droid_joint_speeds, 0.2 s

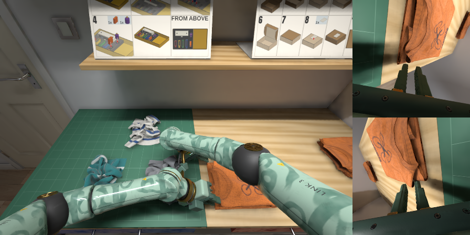R joints 66 -6 -96 43 97 -140 -71, 494 -138 836, -1 -76 -65, 0 65 -76, 16. L joints 42 16 -80 97 67 -48 82, 323 -132 838, -1 -76 -65, 1 -65 76, 16. Torso joints 366. Base. Head 0 43. Camera 139 1 1408, 73 0 -68, 0 -100 0

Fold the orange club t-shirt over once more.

[0.12, 0.40, 0.21, 0.76, 0.22, 0.01, 0.17, 0.85, 0.22, -0.09, -0.05, 0.21, -0.07, -0.77, 0.80, 0.86, 0.000, 0.000, 0.000, 0.00, 0.00, 0.00]
